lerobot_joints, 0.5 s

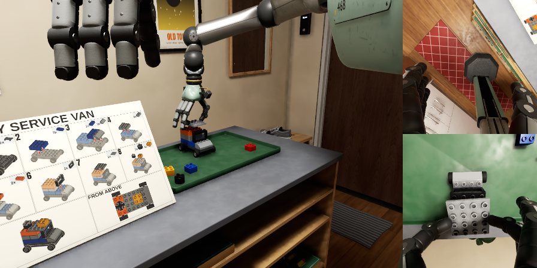R joints 80 75 -94 85 -74 -2 52, 482 -557 129, 3 1 -100, 67 74 2, 51, tips 0 -36 134, 23 78 145, 0 33 136, -23 78 145. L joints 142 44 -122 126 -74 32 -103, 436 205 394, 0 0 -100, 0 -100 0, 126, tips 0 76 145, 23 -74 147, 0 -74 147, -23 -74 147. Torso joints 882. Base. Camera 339 474 397, 11 -95 -29, -99 -10 -4
{"right_j1.pos": 80.4, "right_j2.pos": 75.4, "right_j3.pos": -94.3, "right_j4.pos": 85.3, "right_j5.pos": -74.2, "right_j6.pos": -1.8, "right_j7.pos": 51.6, "right_grip.pos": 41, "right_thumb_x.pos": 0.0, "right_thumb_y.pos": -35.6, "right_thumb_z.pos": 134.1, "right_index_x.pos": 23.0, "right_index_y.pos": 78.4, "right_index_z.pos": 145.0, "right_middle_x.pos": 0.0, "right_middle_y.pos": 33.4, "right_middle_z.pos": 135.9, "right_ring_x.pos": -23.0, "right_ring_y.pos": 78.5, "right_ring_z.pos": 145.0, "left_j1.pos": 141.6, "left_j2.pos": 44.4, "left_j3.pos": -121.6, "left_j4.pos": 126.3, "left_j5.pos": -74.3, "left_j6.pos": 31.7, "left_j7.pos": -103.5, "left_grip.pos": 100, "left_thumb_x.pos": 0.0, "left_thumb_y.pos": 75.8, "left_thumb_z.pos": 144.9, "left_index_x.pos": 23.0, "left_index_y.pos": -74.1, "left_index_z.pos": 146.5, "left_middle_x.pos": 0.0, "left_middle_y.pos": -74.1, "left_middle_z.pos": 146.5, "left_ring_x.pos": -23.0, "left_ring_y.pos": -74.1, "left_ring_z.pos": 146.5, "t1.pos": 881.5, "forward.pos": 0.0, "left.pos": 0.0, "turn_left.pos": 0.0}

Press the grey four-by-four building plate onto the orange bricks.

{"right_j1.pos": 79.7, "right_j2.pos": 75.0, "right_j3.pos": -94.2, "right_j4.pos": 84.7, "right_j5.pos": -74.2, "right_j6.pos": -1.8, "right_j7.pos": 54.1, "right_grip.pos": 28, "right_thumb_x.pos": 0.0, "right_thumb_y.pos": -24.6, "right_thumb_z.pos": 130.2, "right_index_x.pos": 23.0, "right_index_y.pos": 77.5, "right_index_z.pos": 145.4, "right_middle_x.pos": 0.0, "right_middle_y.pos": 17.4, "right_middle_z.pos": 130.9, "right_ring_x.pos": -23.0, "right_ring_y.pos": 77.7, "right_ring_z.pos": 145.3, "left_j1.pos": 141.6, "left_j2.pos": 44.4, "left_j3.pos": -121.5, "left_j4.pos": 126.4, "left_j5.pos": -74.3, "left_j6.pos": 31.7, "left_j7.pos": -103.3, "left_grip.pos": 100, "left_thumb_x.pos": 0.0, "left_thumb_y.pos": 75.8, "left_thumb_z.pos": 144.9, "left_index_x.pos": 23.0, "left_index_y.pos": -74.1, "left_index_z.pos": 146.5, "left_middle_x.pos": 0.0, "left_middle_y.pos": -74.1, "left_middle_z.pos": 146.5, "left_ring_x.pos": -23.0, "left_ring_y.pos": -74.1, "left_ring_z.pos": 146.5, "t1.pos": 881.6, "forward.pos": 0.1, "left.pos": 0.1, "turn_left.pos": 0.0}
